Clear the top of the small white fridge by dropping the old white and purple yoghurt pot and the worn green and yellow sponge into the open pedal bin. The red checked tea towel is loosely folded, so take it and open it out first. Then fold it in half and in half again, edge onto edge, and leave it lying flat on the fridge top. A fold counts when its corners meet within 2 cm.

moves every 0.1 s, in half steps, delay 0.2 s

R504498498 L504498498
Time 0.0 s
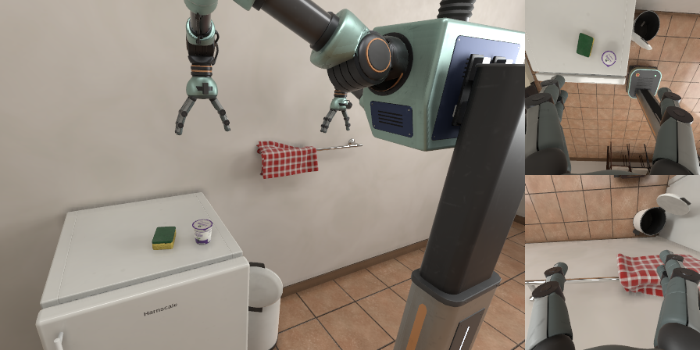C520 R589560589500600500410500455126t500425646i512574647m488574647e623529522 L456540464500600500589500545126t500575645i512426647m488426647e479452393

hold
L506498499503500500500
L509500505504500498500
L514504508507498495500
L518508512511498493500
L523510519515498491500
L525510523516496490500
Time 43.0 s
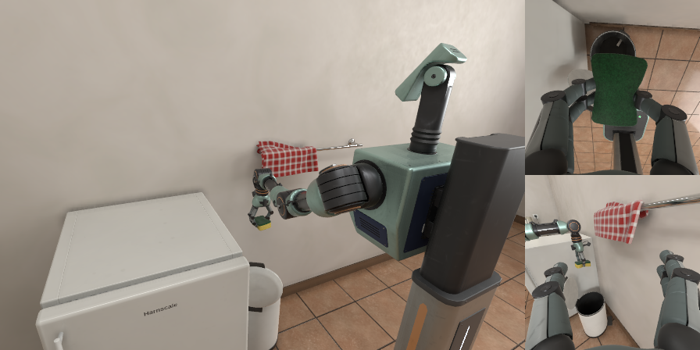C520 R619617584401499515515500599126t500425646i512574647m488574647e699616498 L503668547500600500590500544038t500530645i512475646m488475647e529603472

Li500503500
Lt500497499i500503499m500503499
Lm500503499
L499498494i500503499
L498498493t500494499i500504499m500504499
Lt500490498i500507498m500507498
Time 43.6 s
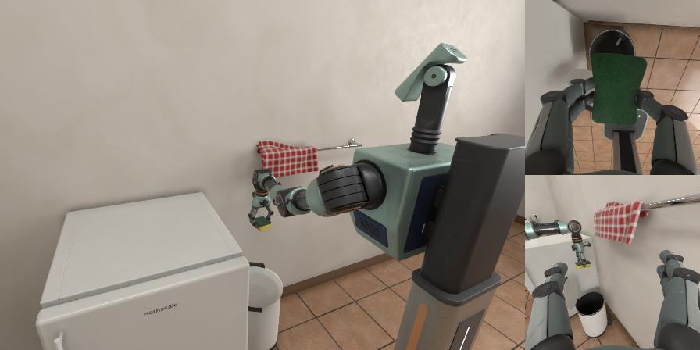C520 R619617584401499515515500599126t500425646i512574647m488574647e699616498 L503668547500600500590500544044t500534646i512473647m488472647e529603471

Lt500487498i500510498m500510498
hold
Lt500491498i500507498m500507498
R500500497 L500500497t500494499i500505499m500505499
R500508497e495512503 L500508497t500496499i500504499m500504499e496502505
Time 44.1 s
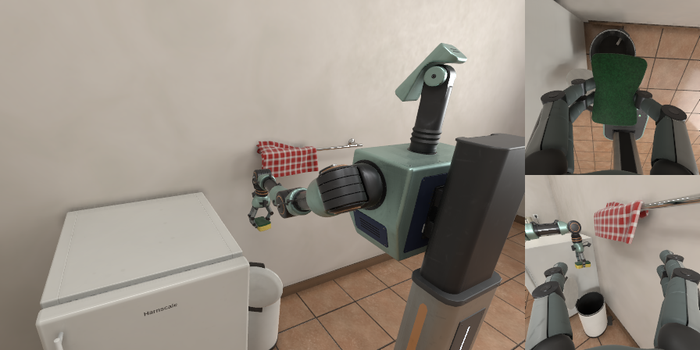C520 R619617584401499515515500599126t500425646i512574647m488574647e699616498 L503668547500600500590500544038t500530646i512475647m488475647e529604471

R500518497e495522503 L500518497i500503499m500503499e497514503
R500528497e495534503 L500528497t500497499e497526503
R500536497e495540503 L500536497i500503500m500503500e497532503
R500544497e493546502 L500544497i500503500e497534503
R500548497e492546501 L500548497t500494499i500504499m500505499e496534505
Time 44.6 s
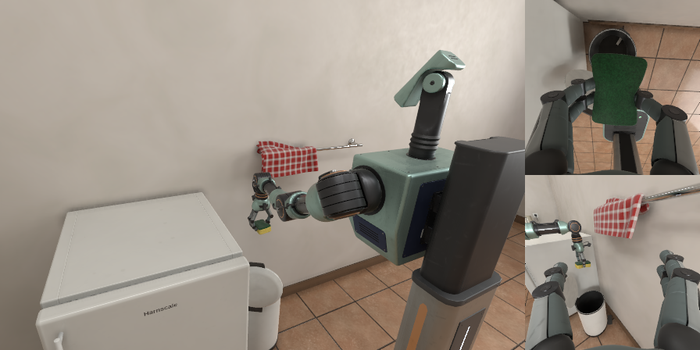C520 R619623584401499515515500599126t500425646i512574647m488574647e698622498 L503674547500600500590500544042t500533646i512474647m488473647e529609471

R498544496e493546502 L500546497t500492499i500506499e497536503
R498538496e495544503 L500538497e497536503
R500538497e495544503 L500538497m500506499e497536503
R500540497e495544503 L500540497e497536503
R500536497e495542503 L500538497t500494499m500505499e499538502
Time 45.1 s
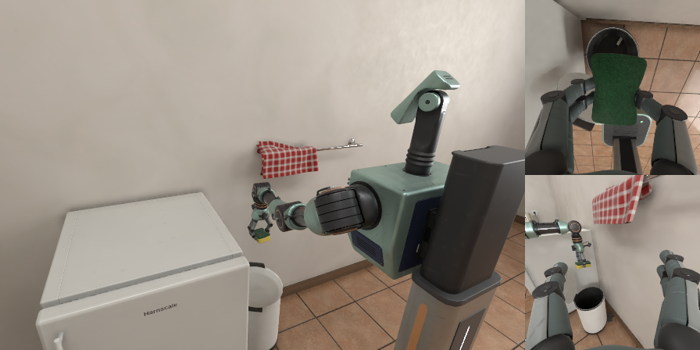C520 R619635584401499515515500599126t500425646i512574647m488574647e698633498 L503687547500600500590500544041t500532646i512473647m488473647e529619472

R500538497e495542503 L500538497t500495499i500504499e499538502
R500538497e495542503 L501538496m500504499e499538502
R500538497e495542503 L501538496t500496499e497536503
R500534497e496540502 L500536497e497534503
R500534497e497540503 L500536497e497534503
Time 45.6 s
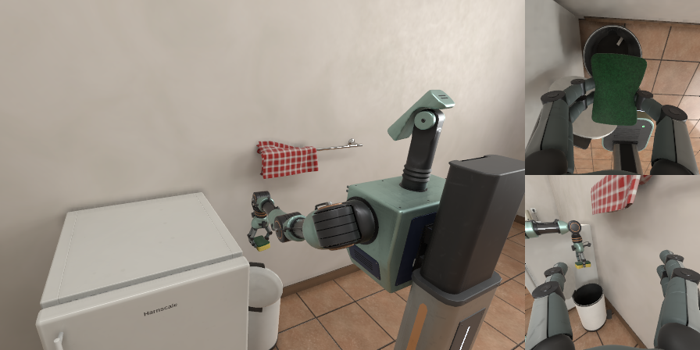C520 R619646584401499515515500599126t500425646i512574647m488574647e698644498 L503697547500600500590500544042t500532646i512473647m488473647e529630472

R500536497e497542503 L500536497e497536503
R500538497e495544503 L500538497t500493499i500505499m500505499e499538502
R498538499e495544503 L500538497t500492499i500506499m500506499e499538502
R498534499e497542503 L500534497e499536502
R500536497e497542503 L500536497e499536502
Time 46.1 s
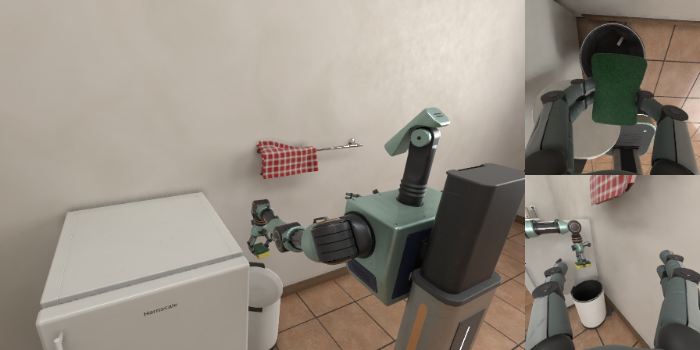C520 R619657584401499515515500599126t500425646i512574647m488574647e698655498 L503708547500600500590500544042t500533646i512473647m488473647e529641472

R500538497e497542503 L500538497e499538502
R500540497e496544502 L500540497t500495499i500504499m500505499e499536502
R500538497e496542502 L500540497m500504499e499538502
R500538497e496542502 L500538497e499536502
R500536497e497542503 L500538497t500495499e499538502
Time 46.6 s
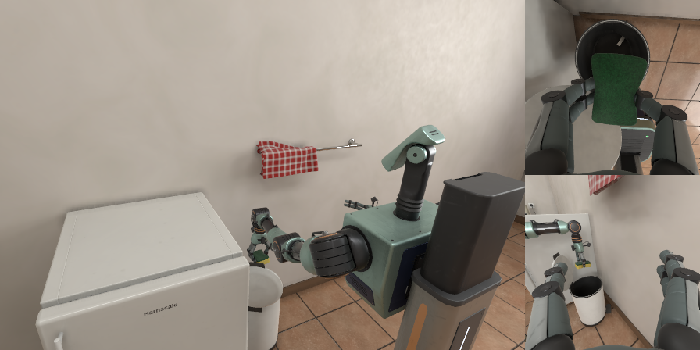C520 R619667584401499515515500599126t500425646i512574647m488574647e698665498 L503719547500600500590500544042t500532646i512474647m488473647e529652472

R500538497e496542502 L500538497t500496499i500504499m500504499e499538502
R500534497e497542503 L500536497e499538502
R500530497e500540503 L500530497e499540502
R498520499e500532503 L501520498t500492499i500506499m500506499e500532503
R500508497 L501508498t500489498i500508498m500508498e500514503
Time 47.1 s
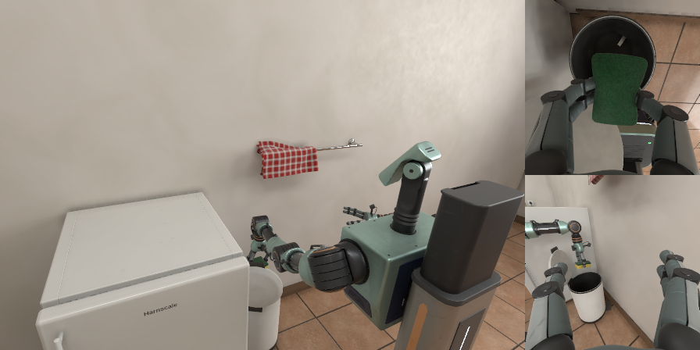C520 R619677584401499515515500599126t500425646i512574647m488574647e698676498 L503729547500600500590500544043t500534646i512473647m488473647e529663472

R500500497 Lt500488498i500509498m500509498e499500502
Lt500490498i500507498m500508498
Lt500493499i500505499m500505499
Lt500495499i500504499m500504499
Lt500496499i500503499m500503499
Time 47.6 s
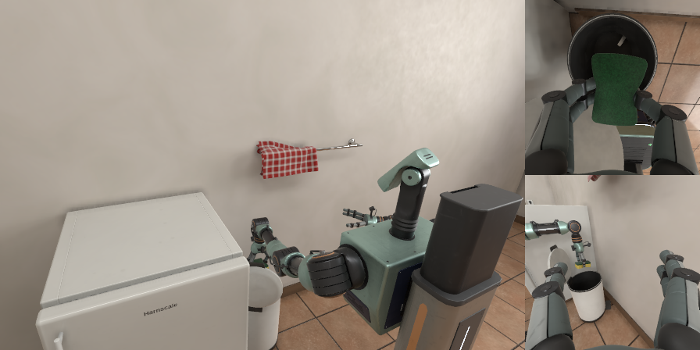C520 R619679584401499515515500599126t500425646i512574647m488574647e699678498 L503730547500600500590500544039t500531646i512475647m488475647e529665471

Lt500497499i500501499m500501499
Lt500504500i500493500m500493500
Lt500511500i500484500m500485500
Lt500513500i500483500m500484500
Lt500511499i500485499m500486499
Lt500506499i500493499m500492499
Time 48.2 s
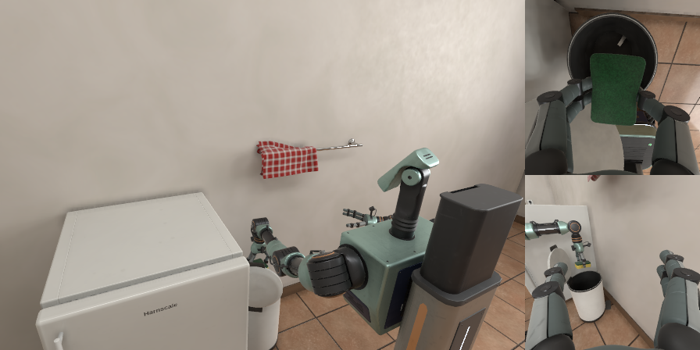C520 R619679584401499515515500599126t500425646i512574647m488574647e699678498 L503730547500600500590500544059t500540646i512464647m488463647e529665471

Lt500502500m500497500
hold
Li500501500m500501500
hold
hold
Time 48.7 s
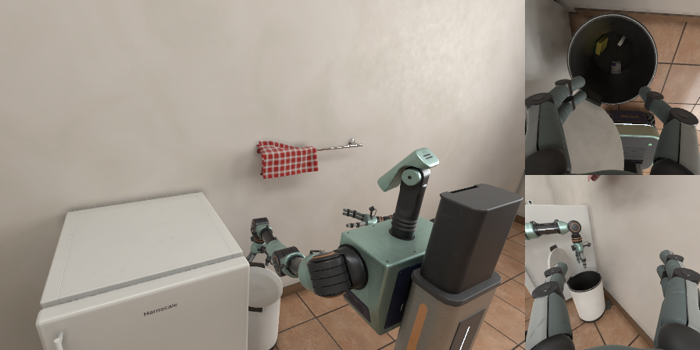C520 R619679584401499515515500599126t500425646i512574647m488574647e699678498 L503730547500600500590500544076t500547645i512454646m488454647e529665471

hold
hold
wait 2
R500496497 L500496497
R500490497 L500492497
R500482497e496488502 L500484497e499482502
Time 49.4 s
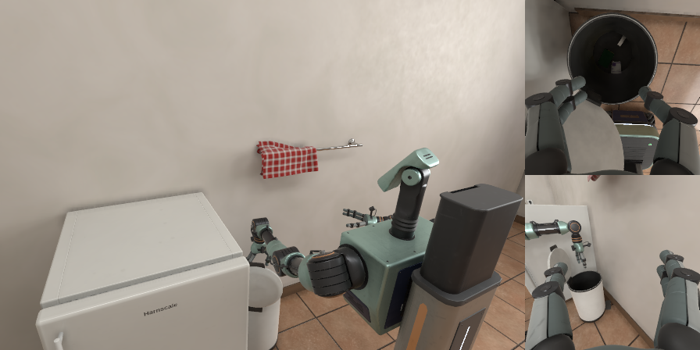C520 R618679584401499515515500599126t500425646i512574647m488574647e699678498 L503730547500600500590500544075t500547646i512454646m488455647e529665471

R500476497e493478502 L500476497e497470503
R500468497e493470502 L501468498e497460503
R500464497e495466503 L500464497e499460502
R500454500e496460502 L500456497e499454502
R500448497e497456503 L500450497e499452502
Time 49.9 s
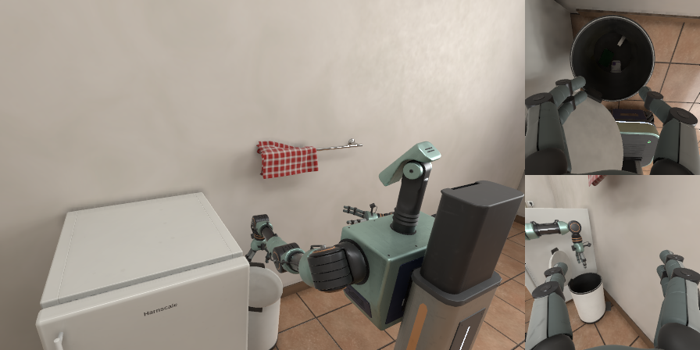C520 R619672584401499515515500599126t500425646i512574647m488574647e699671498 L503724547500600500590500544075t500547646i512454646m488455647e529659471

R500444497e500454503 L500444497e499452502
R500444497e500456503 L500444497e499454502
R500450497e497458503 L500450497e499454502
R500454497e496458502 L501456498e499452502
R500458497e493460502 L501458498e499452502
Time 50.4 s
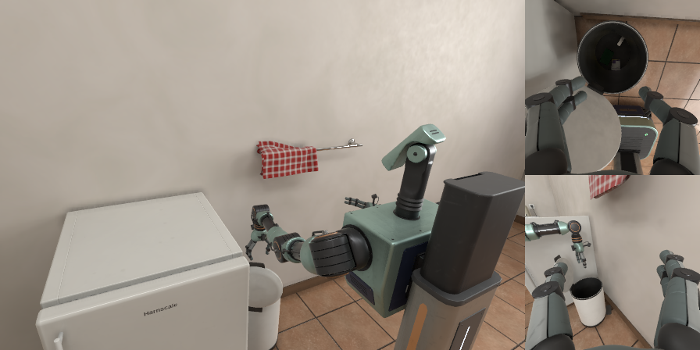C520 R619659584401499515515500599126t500425646i512574647m488574647e699659499 L503710547500600500590500544075t500547646i512454646m488455647e529647471

R500456497e495460503 L500456497e499452502
R500454497e495458503 L500454497e499452502
R500450497e496456502 L500450497e499450502
R500450497e496456502 L500450497e499450502
R500454497e495458503 L500454497e499450502
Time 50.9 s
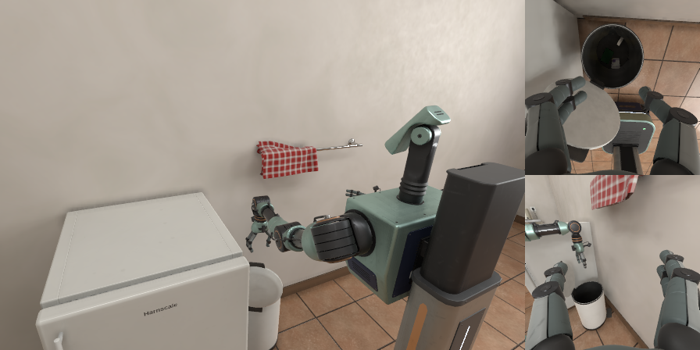C520 R619647584401499515515500599126t500425646i512574647m488574647e699647499 L503699547500600500590500544075t500547646i512454646m488455647e529636471

R500454497e495458503 L500456497e499452502
R500456497e495460503 L500456497e499454502
R500452497e496458502 L500452497e499452502
R500454497e495458503 L501454496e499452502
R500452497e495458503 L501454496e499450502
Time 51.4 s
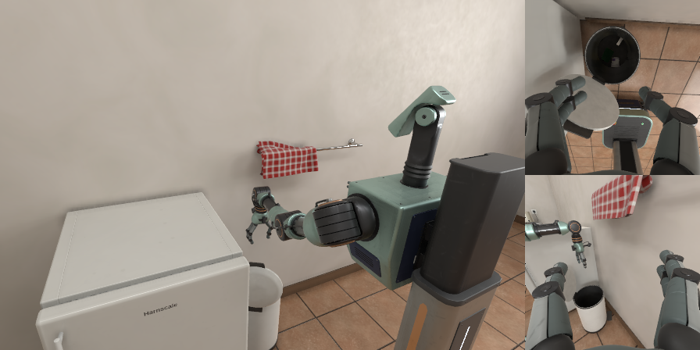C520 R619636584401499515515500599126t500425646i512574647m488574647e699636499 L503687547500600500590500544075t500547646i512454646m488455647e529624471

R500450497e495456503 L500452497e497450503
R500452497e495458503 L500452497e497450503
R500452497e495458503 L500452497e497450503
R500454497e495458503 L500454497e497452503
R498456496e495460503 L500456497e497452503
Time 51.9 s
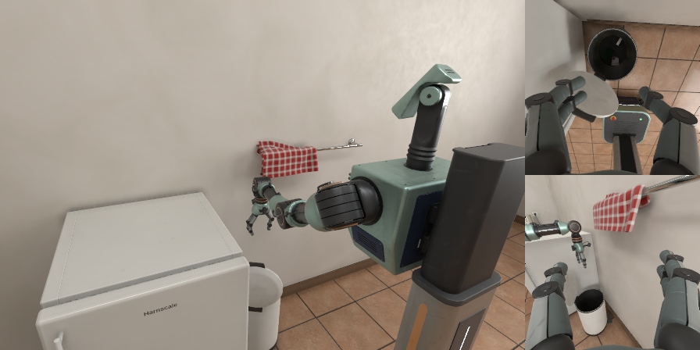C520 R619624584401499515515500599126t500425646i512574647m488574647e699624499 L503675547500600500590500544075t500547646i512454646m488455647e529612471

R498456496e495460503 L500458497e497454503
R500456497e495460503 L500456497e497454503
R500454497e495458503 L500454497e497452503
R500452497e495458503 L501452496e499452502
R500452497e495458503 L499454494e499450502
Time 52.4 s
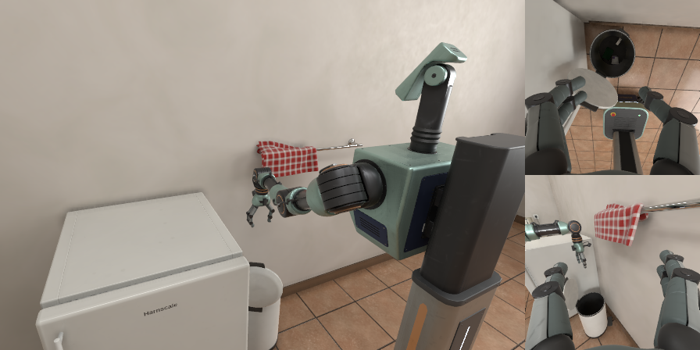C520 R619612584401499515515500599126t500425646i512574647m488574647e699612499 L503664547500600500590500544075t500547646i512454646m488455647e529601471

R500452497e495456503 L500452497e497450503
R500456497e495460503 L500456497e497450503
R498454496e496458502 L500454497e497450503
R498454496e496458502 L501456496e497452503
R500454497e495458503 L500456497e497450503
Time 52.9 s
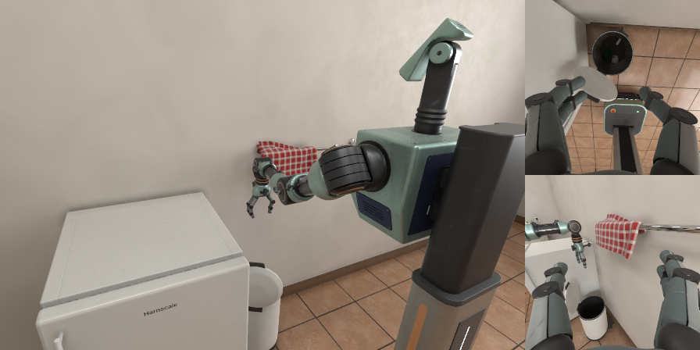C520 R619601584401500515515500599126t500425646i512574647m488574647e699601499 L503652547500600500590500544075t500547646i512454646m488455647e529589471

R500462497e493462502 L498462496e497450503
R500470497e492468501 L498470496e497456503
R500478497e493478502 L500478497e497468503
R500486497e495490503 L501486496e497482503
hold
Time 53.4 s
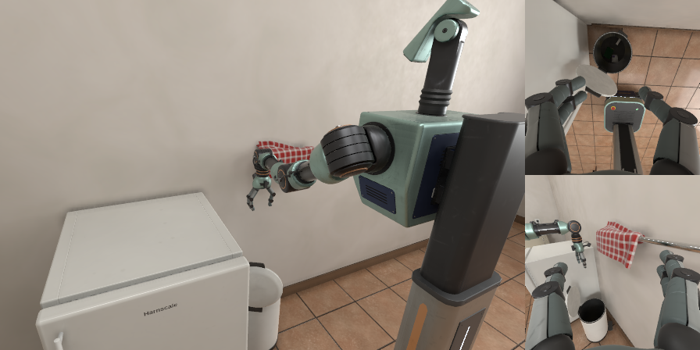C520 R619592584401500515515500599126t500425646i512574647m488574647e699591498 L503644547500600500590500544075t500547646i512454646m488455647e529579471

R500494497
hold
hold
R498498496t500501500i500499500m500499500 L500498497501500498500i500501500m500501500
R492504501498500499500t500509500i500491500m500491500 L497506495508504493500t500496500i500505500m500505500
R484512507498500496500t500512500i500488500m500488500 L492514494516508490500
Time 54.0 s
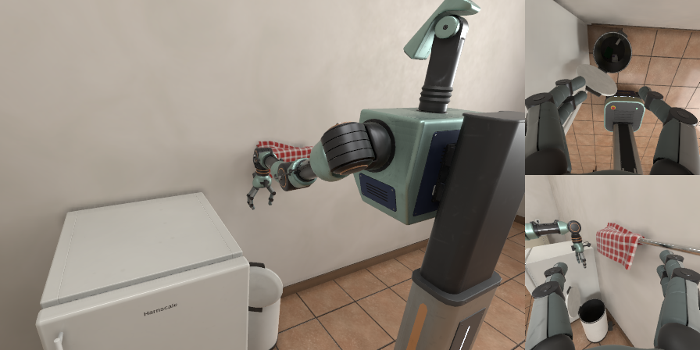C520 R619592584401499515515500599126t500425646i512574647m488574647e699591498 L503643547500600500590500544075t500547646i512454646m488455647e529578471

R476520514499500494500t500511500i500489500m500489500 L489524491525512484500t500496500i500505500m500505500
R473528517499502492500t500508499i500490499m500490499 L488526493529514483500t500496500i500504500m500504500
R471532520498502490500t500507500i500489500m500489500 L488524490532514482500t500499500i500501500m500501500
R467534522498502490500t500506500i500489500m500489500 L490516490533514485500t500496500i500503500m500503500
R464534522500502490500t500506500i500488500m500488500 L490510487534516489500t500497500i500502500m500501500
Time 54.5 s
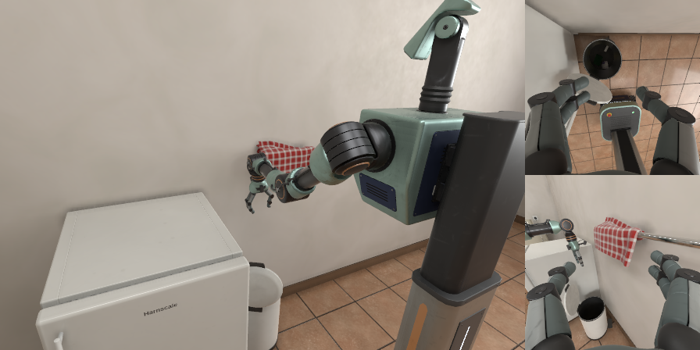C520 R614598588401504516516500599102t500439646i512558647m488558647e690595502 L501649547512598518592482534065t500542646i512460646m488460647e525590461

R463532524499502489500t500507500i500489500m500489500 L488506483536516490500m500502500
R461526523499502489500t500508500i500489500m500489500 L488500480535514492500t500499500m500501500
R458524523498502490500t500508500i500495500m500495500 L492494478536514493500
R457520522498502490500t500509500i500496500m500496500 L496486476535516498500
R454518522499502489500t500509500 L497480472537516499500
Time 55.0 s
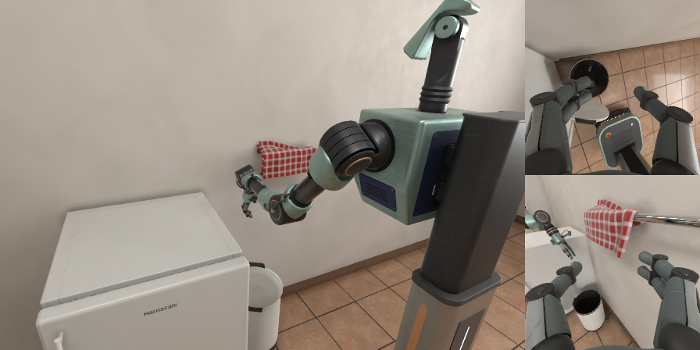C520 R604607595402513517517500599075t500450646i512542647m488542647e677597507 L499651544525586544593466513060t500539646i512462646m488462647e522601445

R451514522499502489500t500501500i500496500m500496500 L498474470536516500500
R451510522499502489500t500512498i500487498m500487498 L501472467536516500500
R450508521499502492500t500503500i500497500m500497500 L508464465537516502500
R452508518499502492500t500502500i500503500m500503500 L512460463536514503500
R453506516499502492500 L517454460536516503500
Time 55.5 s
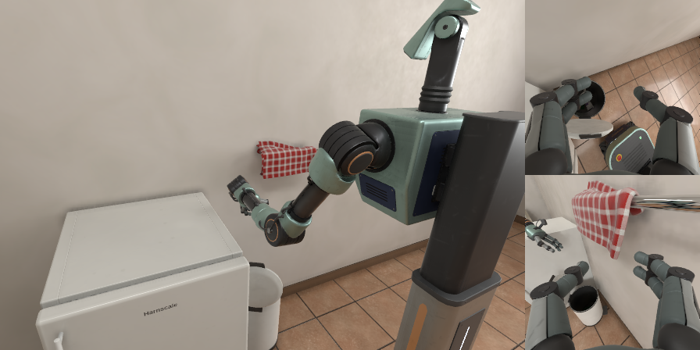C520 R592612601404522518518500598055t500461645i512533646m488533646e663595513 L499644537533568565593466488060t500539646i512462646m488462647e519608427

R457504512499502494500 L523452459535516505500
R461504507500502497500 L529446454537516504500
R466504504500502497500 L533444452536516503500
R469502501 L538438449536516503500
R470502499 L545434447536516503500
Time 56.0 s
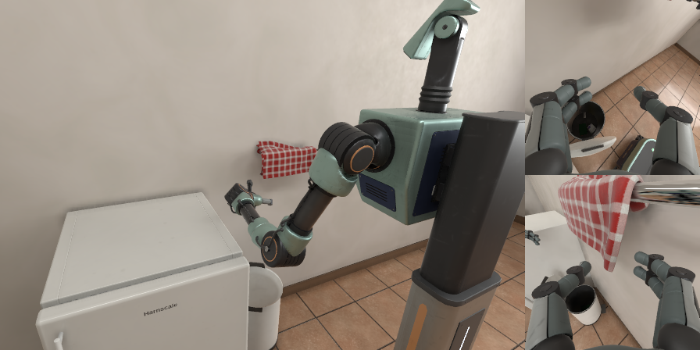C520 R580614605405527519520500598061t500460646i512539647m488539647e653592517 L505631527541546579591478466060t500539646i512462646m488462647e517611408

R474502497 L551432443536518500500
R477500497 L555430441534518499500
R477500497 L554432446531516499500
R476500498 L550438450527512498500
R478500498 L540452460521510496500
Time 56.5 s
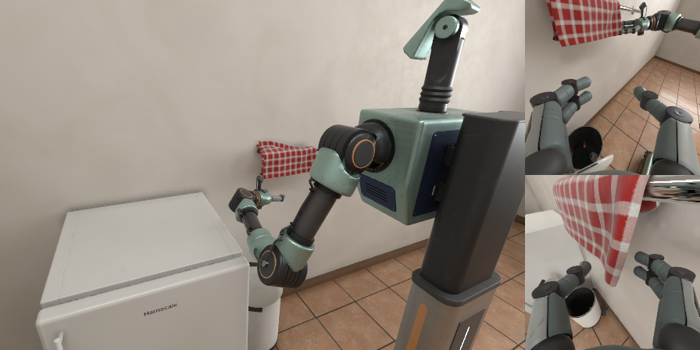C520 R572615605406527519520500598062t500460646i512539647m488539647e648590518 L517613512552521583585493448060t500539646i512462646m488462647e515608388

R481502498 L532464469517508498500
R490500497 L517480485
L507492495503502500500
R501498498 L501496498501502498500
hold
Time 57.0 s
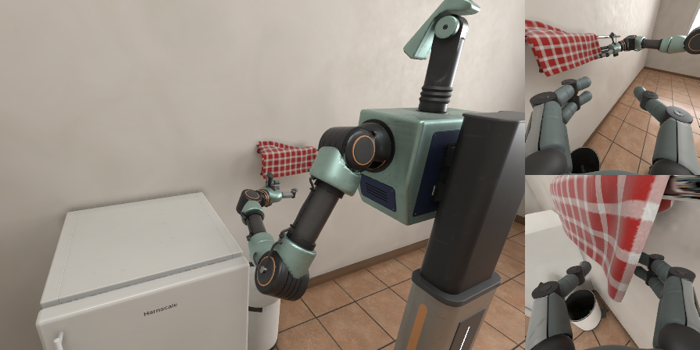C520 R568616605406527519520500598062t500460646i512539647m488539647e645589518 L525604505557509582582500443060t500539646i512462646m488462647e514606381

hold
hold
hold
R503496500
R504496501 L503500500
hold
